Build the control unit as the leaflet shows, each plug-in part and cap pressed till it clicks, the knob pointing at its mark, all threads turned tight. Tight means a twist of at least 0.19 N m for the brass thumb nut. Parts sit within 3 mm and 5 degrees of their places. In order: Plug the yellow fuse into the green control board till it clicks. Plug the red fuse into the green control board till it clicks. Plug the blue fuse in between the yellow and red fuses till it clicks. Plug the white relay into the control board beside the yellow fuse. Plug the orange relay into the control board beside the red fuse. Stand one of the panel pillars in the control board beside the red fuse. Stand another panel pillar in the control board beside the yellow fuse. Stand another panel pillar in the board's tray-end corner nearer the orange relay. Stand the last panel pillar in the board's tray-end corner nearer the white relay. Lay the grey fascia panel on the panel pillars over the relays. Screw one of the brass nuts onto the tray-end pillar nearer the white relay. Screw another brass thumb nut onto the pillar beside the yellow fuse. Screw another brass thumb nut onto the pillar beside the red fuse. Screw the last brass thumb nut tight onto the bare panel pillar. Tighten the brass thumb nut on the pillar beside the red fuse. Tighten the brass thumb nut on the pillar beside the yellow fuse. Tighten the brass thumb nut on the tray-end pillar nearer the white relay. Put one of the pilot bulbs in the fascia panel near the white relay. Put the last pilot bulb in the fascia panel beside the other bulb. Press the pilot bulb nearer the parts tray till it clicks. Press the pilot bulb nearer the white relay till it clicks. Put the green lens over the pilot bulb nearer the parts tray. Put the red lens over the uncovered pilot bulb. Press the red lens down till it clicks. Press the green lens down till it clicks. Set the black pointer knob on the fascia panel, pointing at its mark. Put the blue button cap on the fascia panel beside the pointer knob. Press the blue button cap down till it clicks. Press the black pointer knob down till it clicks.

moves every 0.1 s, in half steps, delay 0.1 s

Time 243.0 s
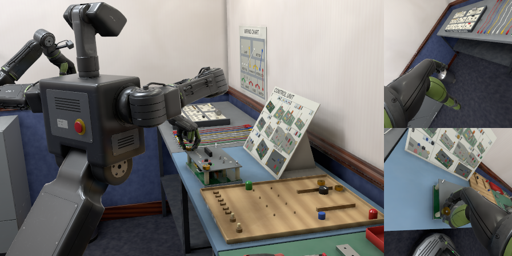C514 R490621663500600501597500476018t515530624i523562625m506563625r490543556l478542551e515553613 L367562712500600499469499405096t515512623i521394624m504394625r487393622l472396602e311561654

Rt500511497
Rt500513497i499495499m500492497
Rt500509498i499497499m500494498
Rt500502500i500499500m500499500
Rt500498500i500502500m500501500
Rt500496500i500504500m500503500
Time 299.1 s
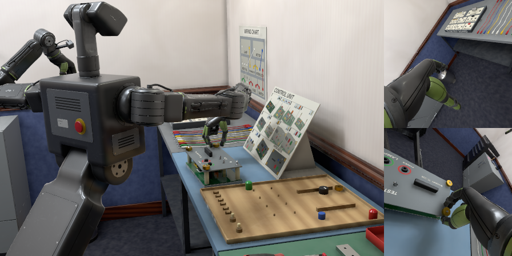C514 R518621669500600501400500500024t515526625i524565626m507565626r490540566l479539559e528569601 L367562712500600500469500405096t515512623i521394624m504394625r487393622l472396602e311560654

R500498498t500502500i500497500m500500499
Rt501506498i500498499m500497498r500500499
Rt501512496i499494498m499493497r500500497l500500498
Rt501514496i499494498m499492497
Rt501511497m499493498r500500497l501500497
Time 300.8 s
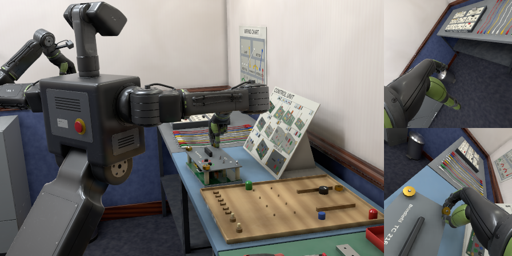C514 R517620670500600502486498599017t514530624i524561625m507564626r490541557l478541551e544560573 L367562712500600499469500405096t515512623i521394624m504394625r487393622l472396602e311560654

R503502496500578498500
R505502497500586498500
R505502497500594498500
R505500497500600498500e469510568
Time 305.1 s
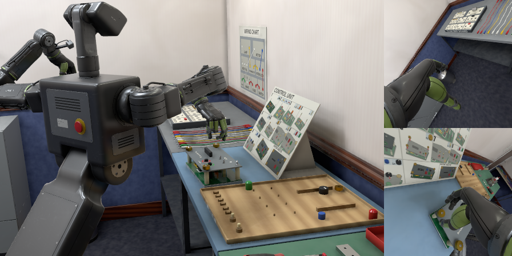C514 R518614670500600501573500432045t515511626i522585628m505557614r490540566l478539559e514552614 L367562712500600500469500405096t515512623i521394624m504394625r487393622l472396602e311560654

Ri495515496m501492472
Rm501499485
hold
Ri499501500
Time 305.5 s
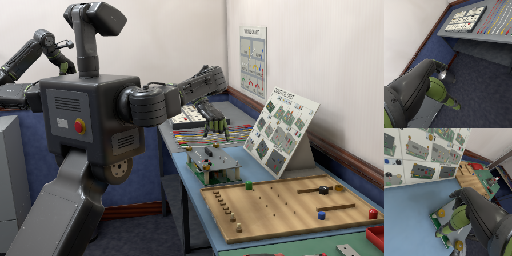C514 R518614670500600501573500432070t515489623i516605624m506544578r490540566l478539559e514552614 L367562712500600500469500405096t515512623i521394624m504394625r487393622l472396602e311560654

hold
hold
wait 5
R500486498t500505502i500496502e496486499
R501470496e494468499
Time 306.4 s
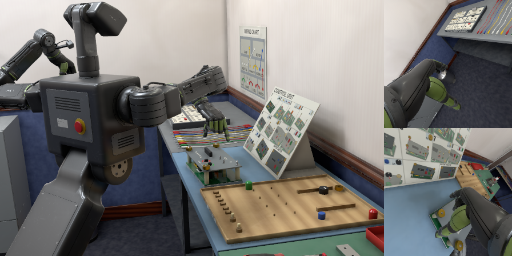C514 R518614670500600501573500432072t515488623i515606624m506544575r490540566l478539559e514552614 L367562712500600500469500405096t515512623i521394624m504394625r487393622l472396602e311560654

R504452488502492498500i500496501e508456487
R510444477500484498500t500506501i500498500m500500499e518446474
R516456462500474498500t500511501i500494501m500500497r500500498l500500498e532448462
R522478451500468498500t500509499i500494499m500500499r499500500l501500500
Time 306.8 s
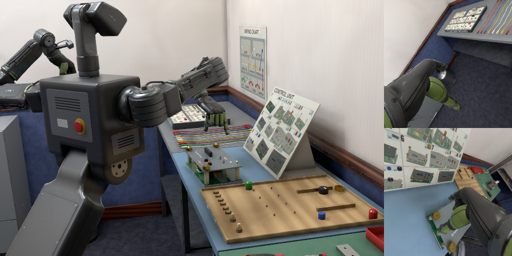C514 R519605668501600502577500436062t515494625i515598626m506544575r490540566l478539559e516543611 L367562712500600499469499405096t515512623i521394624m504394625r487393622l472396602e311560654

R524492447498464498500t500508499i500495499m500500501r500500501e545468446
R524496449499462496500t500507499r500500501l500500501e532456446
R522498449499462496500t500511500i500493499e531460444
R522498447498464498500t500512500i500490499e535476441
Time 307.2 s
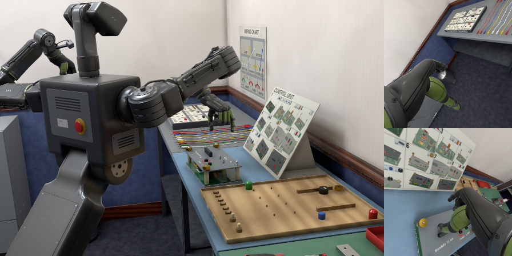C514 R524603658504600502591497459047t515505624i515590626m506544574r490540566l479539559e525534599 L367562712500600500469500405096t515512623i521394624m504394625r487393622l472396602e311560654

R522498447498464498500t500511500i500490500e536482439
R522500447499464496500t500509500i500488500e534488436
R522500447499462496500t500501500i500496500e537500431
R522498449496462497500t501507499i501490499m500500497r500500498l501500498
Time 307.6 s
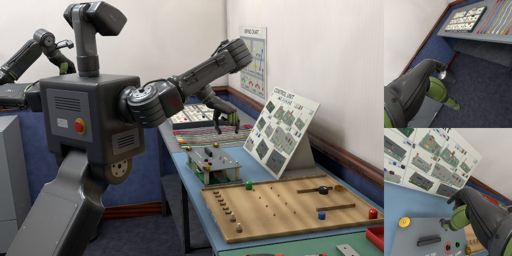C514 R528603648506600502598495482030t515517624i515580625m506544575r490540566l478539559e533529586 L367562712500600499469500405096t515512623i521394624m504394625r487393622l472396602e311560654

R524498449496464497500t500502500i500496500m500499500r500501500l501500500
R524500447499464496500t500503500m500500501r500500501
R524500447499464496500t500503500i500496500m500500501r500500501
R524500449497462495500t500499500i499500500
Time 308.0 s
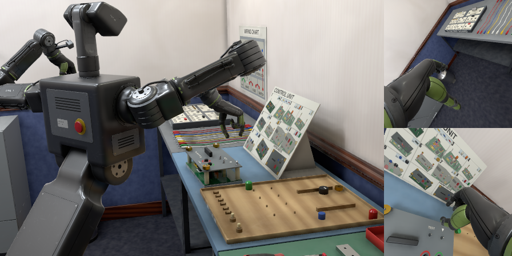C514 R533603636509600503599491513020t515522624i516571625m506543574r490541566l479539559e540530569 L367562712500600500469500405096t515512623i521394624m504394625r487393622l472396602e311560654

R526500449496462497500t500506499i500493499m500500499r500500499l500500499e519528404
R528502450496464497500t499499500i499501500m499500500r499500500l500500501e520550392
R530502450496464497500t500499500m500500501r499500500e510556392
R532504450497464495500m500500501r500500501l500500501e501556389
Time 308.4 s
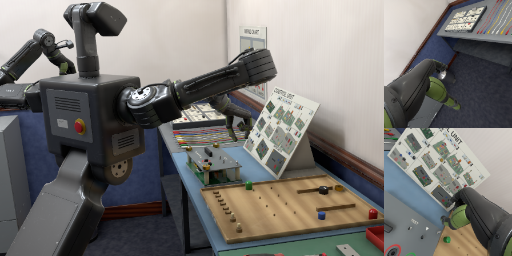C514 R539603625511599503591489540015t515526624i515567625m506543574r490540566l479539559e544536547 L367562712500600500469500405096t515512623i521394624m504394625r487393622l472396602e311560654

R534504451497462495500i500502500e489556387
R536506451494462497500
R537506453494464497500
R541508454495464495500
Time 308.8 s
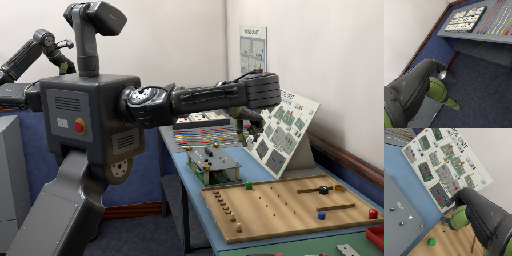C514 R546604615514599503576487564019t515523624i515571625m506543575r490540567l479539560e542547524 L367562712500600500469500405096t515512623i521394624m504394625r487393622l472396602e311560653

R545510454495462495500
R549510455494462497500
R553512457494462497500
R557514458495462495500
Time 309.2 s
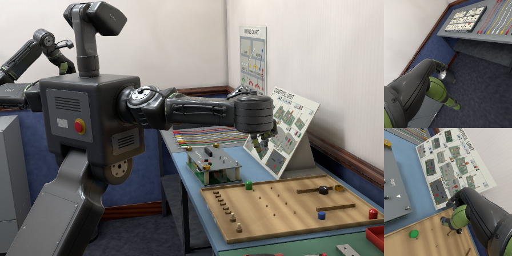C514 R556606605516599504555488582019t515523624i515571625m506543575r490540567l479539560e534557506 L367562712500600500469500405096t515512623i521394624m504394625r487393622l472396602e311560653

R563518459493464495500
R569520460493464495500
R579522461493462495500
R586524465495462495500
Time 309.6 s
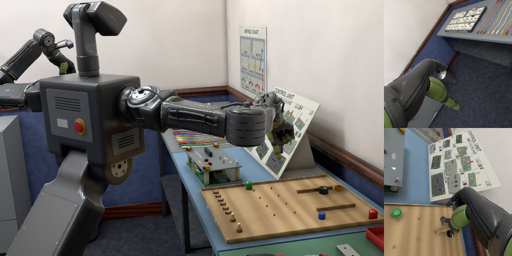C514 R569609596519598504531491595019t515523624i515571625m506543575r490540567l479539560e529562500 L367562712500600500469500405096t515512623i521394624m504394625r487393622l472396602e311560653

R592528465492462497500
R596530466492464497500
R596530466493464495500
R594528470495466493500
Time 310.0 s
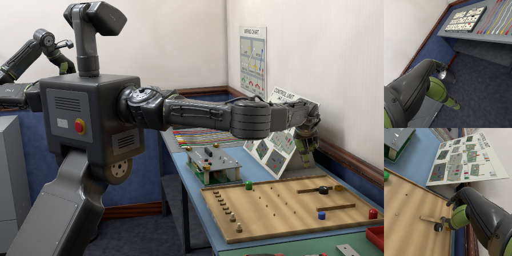C514 R589615588520598504505495600019t515523624i515571625m506543575r490540567l479539560e533558505 L367562712500600500469500405096t515512623i521394624m504394625r487393622l472396602e311560653

R577536475495472493500
R555544482497478495500
R532542489498488498500e518516539
R511530496
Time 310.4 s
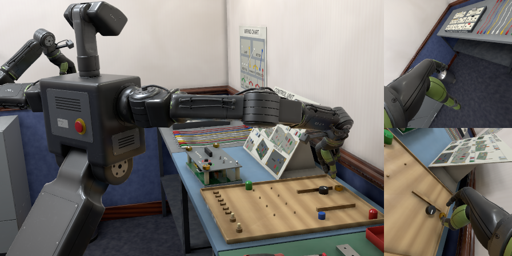C514 R606624582523597504484499599019t515523624i515571625m506543575r490540567l479539560e541556519 L367562712500600500469500405096t515512623i521394624m504394625r487393622l472396602e311560653

R500516498
hold
R500498500
hold
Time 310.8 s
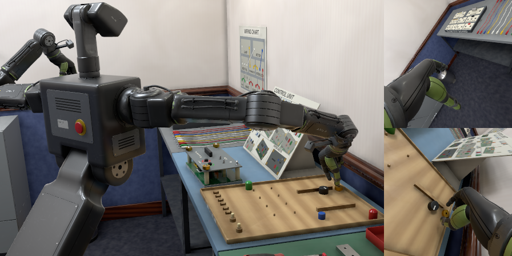C514 R607628582523597505482500598019t515523624i515571625m506543575r490540567l479539560e542558522 L367562712500600500469500405096t515512623i521394624m504394625r487393622l472396602e311561654

R502498500
R508498503
R513500508
R522506513
